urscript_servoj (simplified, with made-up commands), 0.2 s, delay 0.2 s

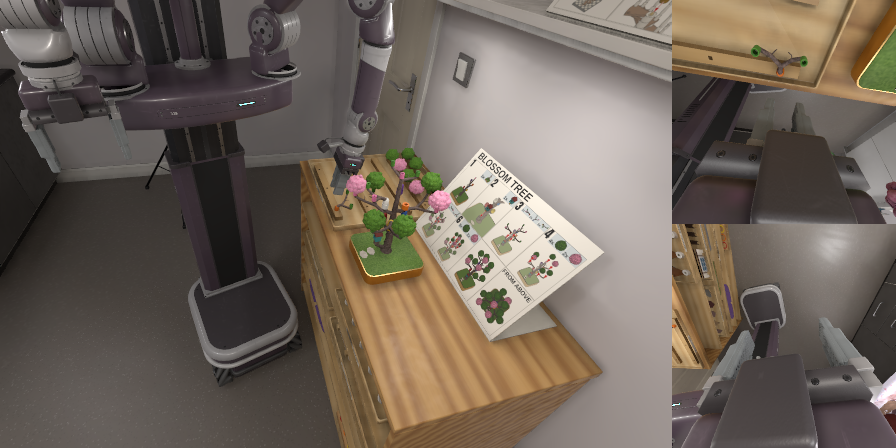R joints 15 -1 21 124 0 36 -15, 323 -257 386, 0 0 -100, 0 -100 0, 94. L joints 37 33 58 94 52 10 -16, 248 291 118, -7 -23 -97, 96 -29 -1, 28. Torso joints 889. Base. Camera 972 -174 701, -64 42 -65, 50 86 6
right: servoj([0.2546, -0.0184, 0.3677, 2.1619, 0.0013, 0.6316, -0.2556])
right: rq_move(0)
left: servoj([0.6410, 0.5714, 1.0176, 1.6411, 0.9058, 0.1752, -0.2737])
left: rq_move(179)
set_torso([0.889])
set_base([0.000, 0.000, 0.0000])

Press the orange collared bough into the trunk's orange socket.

left: servoj([0.7095, 0.6111, 1.1908, 1.4305, 0.9640, 0.1498, -0.3749])
set_base([0.000, 0.000, -0.0005])
